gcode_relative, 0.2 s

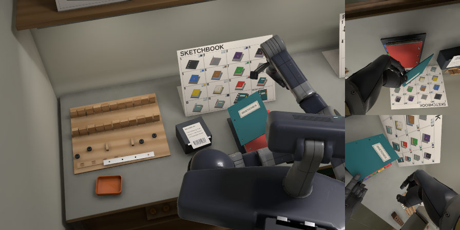R 621 18 289, -10 -65 -75, 73 47 -50, 9, tips 15 30 124, 15 64 126, 6 44 74, -10 40 66, -21 39 60. L 518 43 157, 60 80 -6, -17 20 96, 0, tips 17 -41 124, 22 -54 123, 4 -52 123, -10 -40 66, -21 -39 60. Base. Camera -494 141 1422, 61 18 -77, 23 -97 -4

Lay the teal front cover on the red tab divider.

T2 G91 G1 X-0.1 Y-19.1 Z-6.5 A3.2 B1.2 C-0.1 S0.0
